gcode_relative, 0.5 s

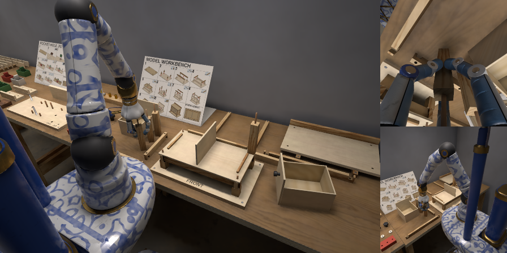R 375 162 94, 0 0 -100, 98 22 0, 20, tips 0 -10 147, 9 4 147, -30 17 148. Base. Camera -241 -477 697, 71 42 -56, 49 -87 -5

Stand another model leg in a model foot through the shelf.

G91 G1 X0.1 Y0.1 Z8.7 A0.0 B0.0 C0.0 S5.2
M100 (thumb) 0.0 1.1 -2.0
M100 (index) -3.5 2.3 -0.9
M100 (middle) 1.0 -0.5 -0.4
